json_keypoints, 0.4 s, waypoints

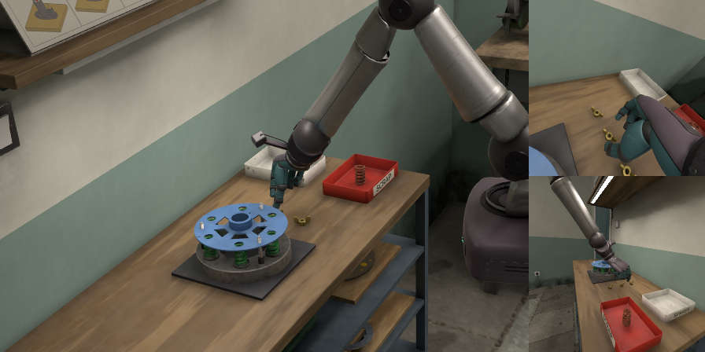R 582 -128 891, 28 11 -95, 37 -93 0, 28, tips 15 17 124, 15 77 125, 6 43 75, -10 40 66, -21 39 60. Camera 80 1542 1815, 27 -85 -44, -96 -26 -8
{"arm": {"points": [548.5, -142.2, 1005.4, 573.3, -106.0, 891.1, 591.3, -151.0, 891.0], "thumb": [14.9, 16.8, 124.5], "index": [14.9, 77.2, 125.3], "middle": [6.3, 43.4, 74.6], "ring": [-10.0, 40.5, 65.9], "little": [-21.3, 39.0, 59.9]}}

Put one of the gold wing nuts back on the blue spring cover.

{"arm": {"points": [547.9, -142.1, 1000.0, 572.7, -106.2, 885.6, 590.8, -151.3, 885.7], "thumb": [15.2, 16.9, 124.4], "index": [15.1, 77.0, 125.3], "middle": [5.6, 43.5, 74.5], "ring": [-10.2, 40.5, 66.3], "little": [-21.0, 39.4, 59.7]}}
